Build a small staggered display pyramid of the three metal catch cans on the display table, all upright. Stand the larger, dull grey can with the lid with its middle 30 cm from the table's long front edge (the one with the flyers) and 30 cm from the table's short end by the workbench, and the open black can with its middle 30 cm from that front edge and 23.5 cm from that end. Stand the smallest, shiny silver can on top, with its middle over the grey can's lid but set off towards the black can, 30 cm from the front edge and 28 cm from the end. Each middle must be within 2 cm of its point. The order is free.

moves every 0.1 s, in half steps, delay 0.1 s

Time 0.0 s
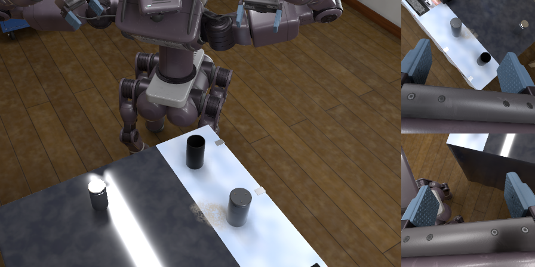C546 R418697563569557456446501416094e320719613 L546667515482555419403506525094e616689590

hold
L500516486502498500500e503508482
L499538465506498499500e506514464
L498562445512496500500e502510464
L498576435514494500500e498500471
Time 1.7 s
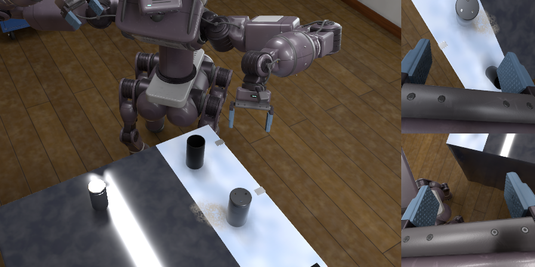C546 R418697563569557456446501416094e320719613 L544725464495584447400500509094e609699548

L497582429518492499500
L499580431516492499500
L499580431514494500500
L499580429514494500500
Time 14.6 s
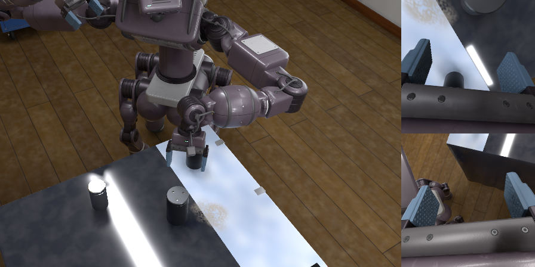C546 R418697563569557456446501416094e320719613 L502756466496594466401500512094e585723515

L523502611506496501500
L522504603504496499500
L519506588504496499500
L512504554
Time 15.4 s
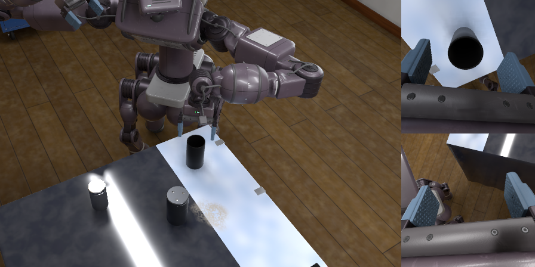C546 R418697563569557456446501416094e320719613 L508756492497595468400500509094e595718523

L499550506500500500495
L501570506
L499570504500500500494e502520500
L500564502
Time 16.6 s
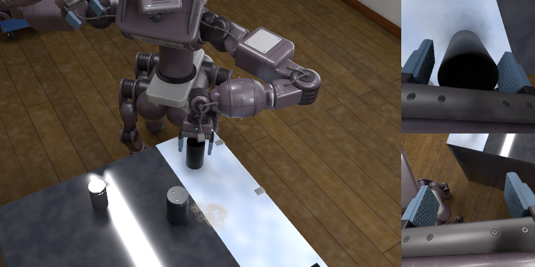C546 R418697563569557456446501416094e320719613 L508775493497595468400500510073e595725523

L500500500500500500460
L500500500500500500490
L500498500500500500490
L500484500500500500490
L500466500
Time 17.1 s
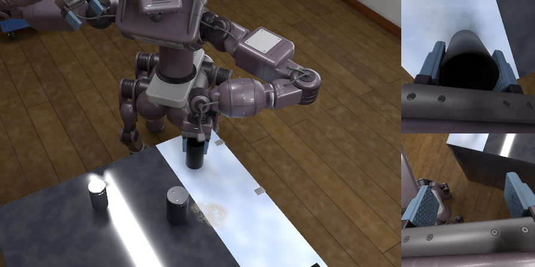C546 R418697563569557456446501416094e320719613 L508775493496595469400499510059e595725523

L500450500
L502448500
L500464500
hold
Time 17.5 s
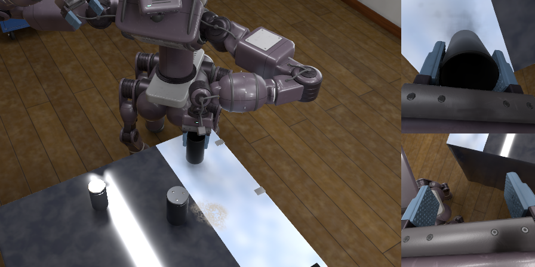C546 R418697563569557456446501416094e320719613 L508766493497595468400500510059e595721523

hold
hold
L484492471500498500500
L467488440500494500500
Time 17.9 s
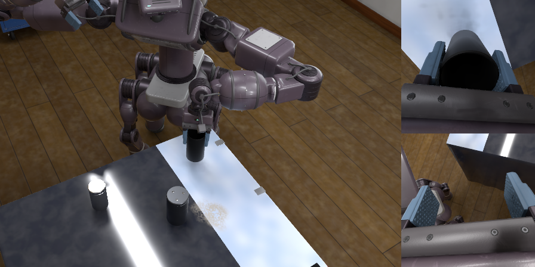C546 R418697564569557456446501416094e320719613 L508765493497595468400500509059e594722522

L452488418500486500500
L449490411500478500500e428526444
L447492409500472500500e420522445
L446500407498468500500e417522449
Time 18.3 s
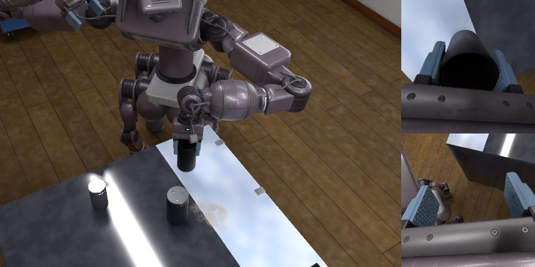C546 R418697563569557456446501416094e320719614 L498763476500595469400500498059e579727511

L448514407498470500500
L453524412500474500500
L468538430500482500500
L484548449498490500500
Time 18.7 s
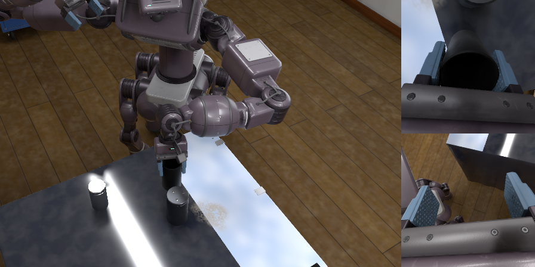C546 R418697563569557456446501416094e320719613 L488767457507595470402500478059e563733503

L497548469
L502536484500500500529
L505518495
hold
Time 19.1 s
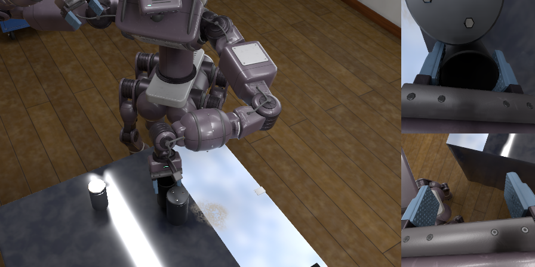C546 R418697563569557456446501416094e320719613 L487775451508595470403500476059e561736503

hold
L500502500
hold
hold
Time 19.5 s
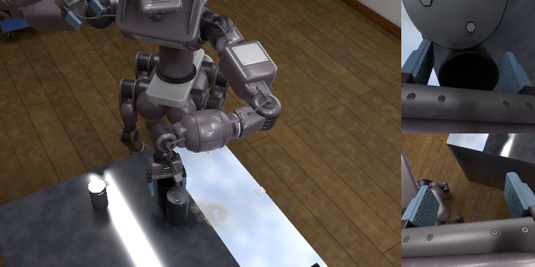C546 R418697563569557456446501416094e320719613 L487776452508595470403500476088e561736503

hold
L500466500
L498432500
L492400499498506502500
L482398499498514500503e489452490
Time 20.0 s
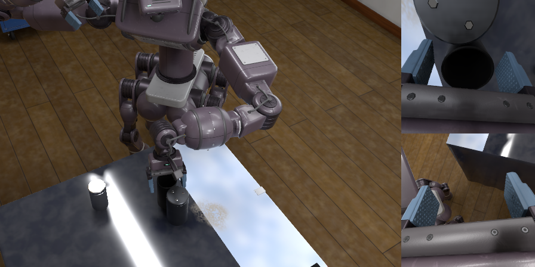C546 R418697564569557456446501416094e320719613 L486767451508595469403500476088e561732502

L459404494498522500500e468454485
L433422492498526500505e447464480
L409450488496530501500
L395482486496530499506
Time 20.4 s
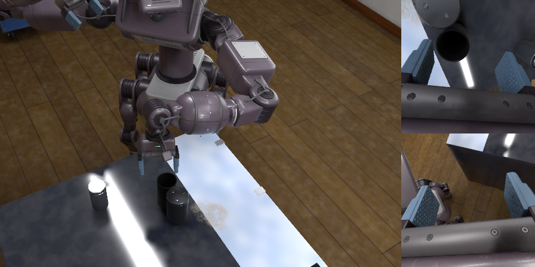C546 R418697564569557456446501416094e320719613 L476748450502594467400499492093e551724498

L387506484496532499500
L387516486494532501500
L391526487496530501500
L393530485496526501500
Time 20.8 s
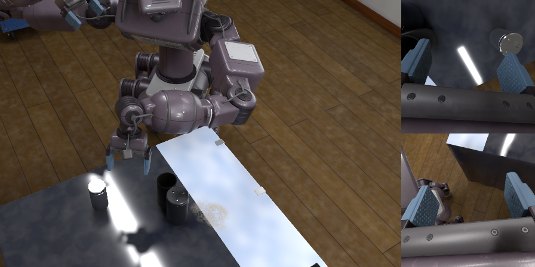C546 R418697564569557456446501416094e320719613 L453749448494593465401499515094e532726496

L399534486496522501500
L415532489496516501500
L449520492498510500500
L480508497
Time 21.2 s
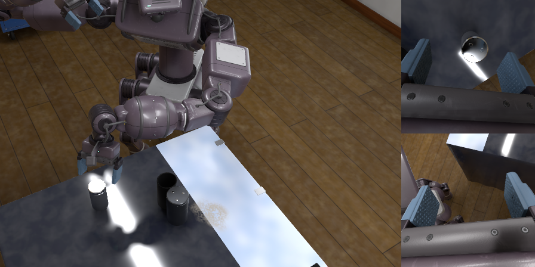C546 R418697563569557456446501416094e320719613 L434756445489593464404500529094e517728496

hold
hold
hold
hold
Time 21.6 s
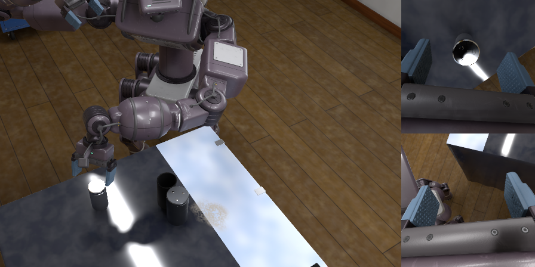C546 R418697564569557456446501416094e320719613 L433756445489593464405500530094e516728496

hold
L502500498
hold
hold
hold
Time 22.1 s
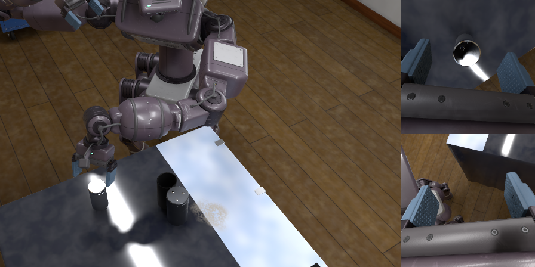C546 R418697563569557456446501416094e320719613 L433756445489593464404500530094e517728496

L500528502500500500495
L497560506500500500487e506524503
L497584506
L497584504500500500484
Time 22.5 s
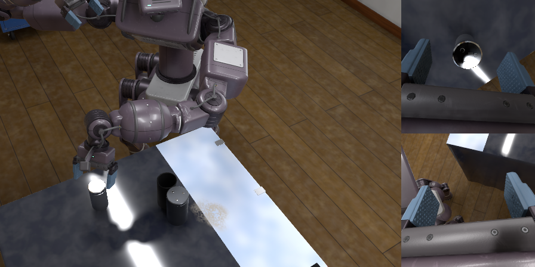C546 R418697563569557456446501416094e320719613 L433764445489593464404500530094e517732497

L499576504
L500560502
L500532500
L500510500
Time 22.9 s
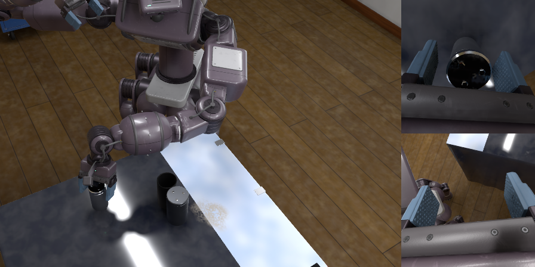C546 R418697563569557456446501416094e320719613 L433778446489593464404500529078e517739498

L500500500
L500502500500502500460
L500502500500502500460
L500500500500500500460
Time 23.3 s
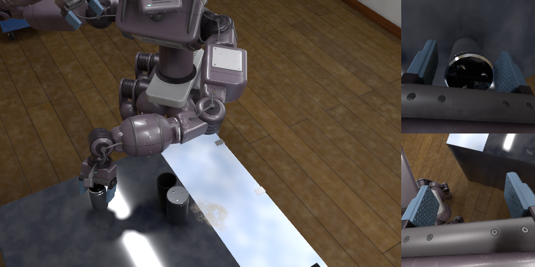C546 R418697563569557456446501416094e320719613 L433779446488593464405500530078e517739498

hold
hold
L500500500500500500460
L500500500500500500460
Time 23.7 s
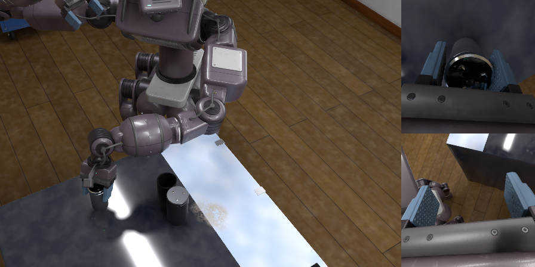C546 R418697563569557456446501416094e320719613 L433779446489593464405500530052e517739498

L500500500500500500490
L500496500500500500490
L500468500500500500490
L500434500
L500406500500500502500
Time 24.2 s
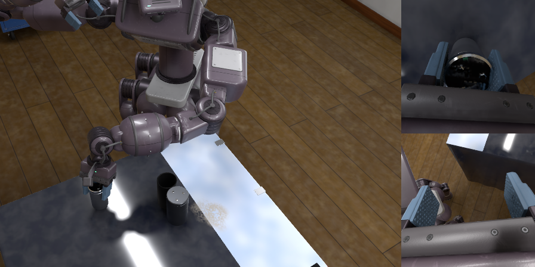C546 R418697563569557456446501416094e320719613 L433773446489593464405500530052e517736497

L500406502
L500440500
L500476500
hold
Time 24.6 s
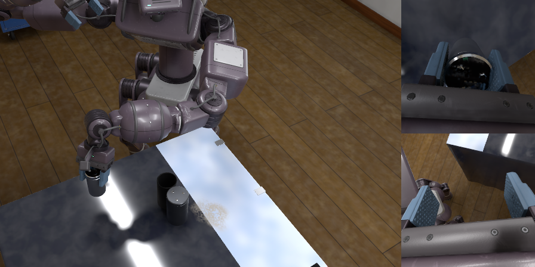C546 R418697564569557456446501416094e320719613 L433760446488593464405500530052e517730497

hold
hold
hold
hold
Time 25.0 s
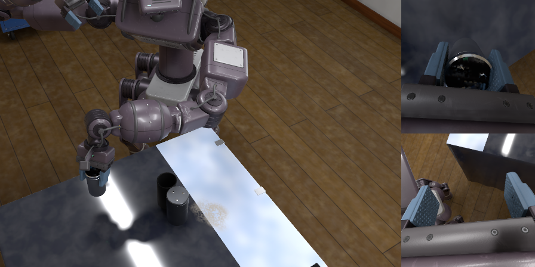C546 R418697563569557456446501416094e320719613 L433760446488593464405499530052e517730497

L498500502
L498498502
hold
hold
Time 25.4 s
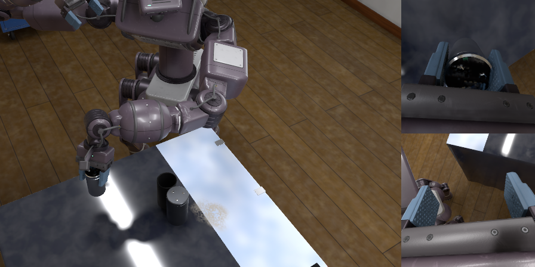C546 R418697563569557456446501416094e320719613 L433760446488593464405499530052e517730497

hold
L524480500
L551460496
L574442493500498500500e566470494
L580440494e569468497
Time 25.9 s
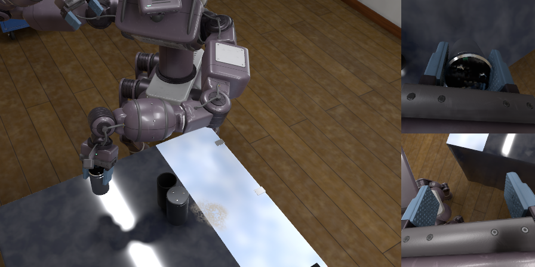C546 R418697563569557456446501416094e320719613 L439755445488593464405499530052e525727496

L584442493500498500500e571470501
L588446491502496500500
L592452492500496500500
L594464492500496500500
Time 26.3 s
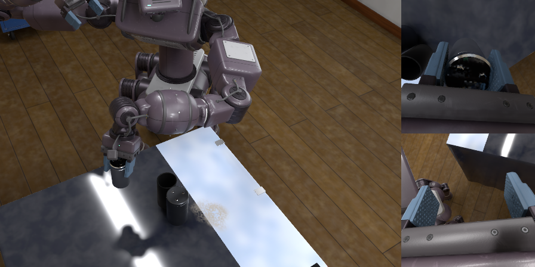C546 R418697564569557456446501416094e320719614 L457743444489593464404499528052e540721497

L599478491500496500500
L601488491
L601504491500498498500
L596518493500496500500
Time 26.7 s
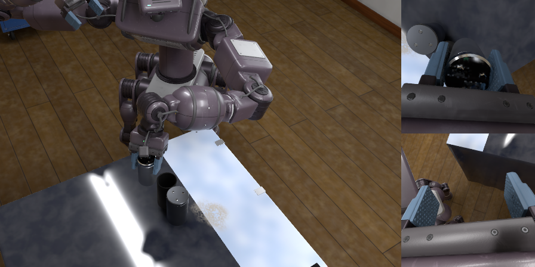C546 R418697564569557456446501416094e320719613 L477739442490592463403499526052e557721500

L578532494e565506524
L557538495e550506520
L529536498
L510530500502500498526
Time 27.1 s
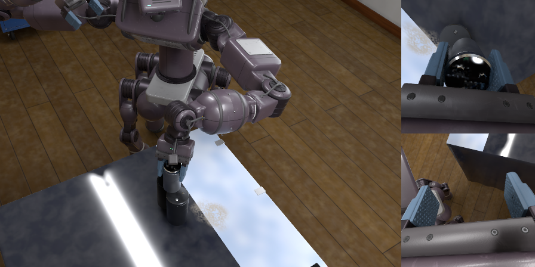C546 R418697563569557456446501416094e320719613 L492746440490592463403499524052e568723504

L500516500
L498504500500500500500
hold
L500502500
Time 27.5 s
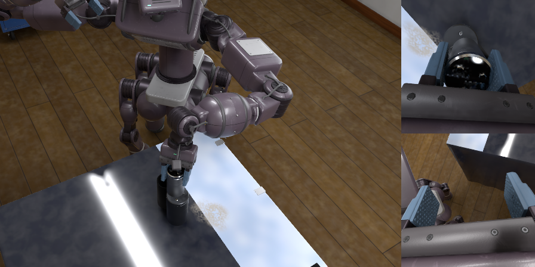C546 R418697564569557456446501416094e320719613 L493749440490593463403500524063e568724504

hold
hold
hold
hold
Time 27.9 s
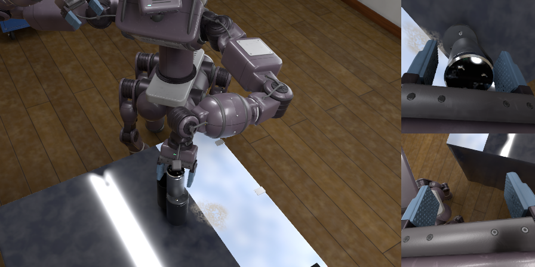C546 R418697563569557456446501416094e320719613 L493749440490593464403499524078e568724504

L502476510500500500503
L505448523500500500508
L510424540
L514420555500500500513
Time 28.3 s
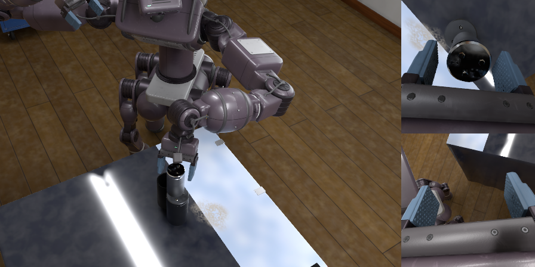C546 R418697564569557456446501416094e320719613 L494740445490593463403500524082e570720505

L516424567
L517428573500500500503
L519438574
L518450568e529470521
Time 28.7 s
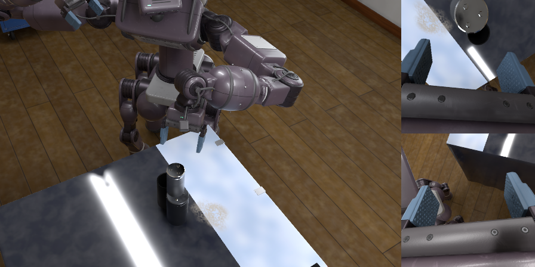C546 R418697564569557456446501416094e320719613 L497725459490592463403500524094e576714509

L510472542
hold
hold
hold
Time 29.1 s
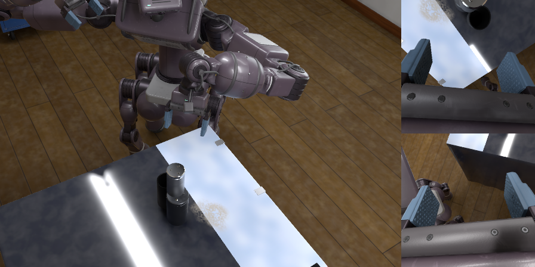C546 R418697563569557456446501416094e320719613 L499722464490593463403500524094e578711511

hold
hold
L500500500
hold
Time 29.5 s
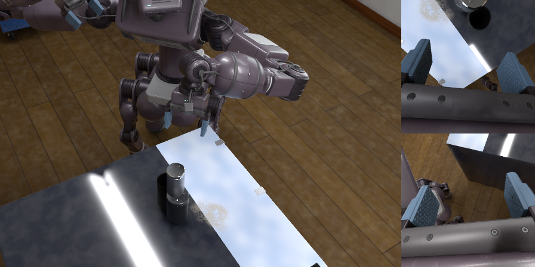C546 R418697563569557456446501416094e320719613 L499722464490593463403500524094e578711511

hold
hold
hold
hold
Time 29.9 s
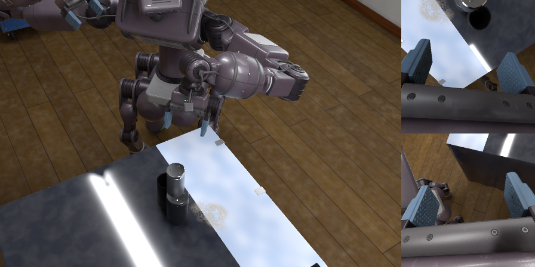C546 R418697563569557456446501416094e320719613 L499721464490593463403500524094e578711511

hold
hold
hold
hold
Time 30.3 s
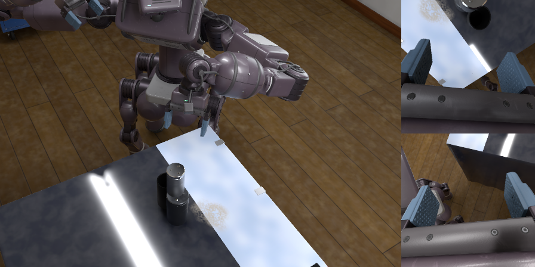C546 R418697563569557456446501416094e320719613 L499721464490593463403500524094e578711511

done
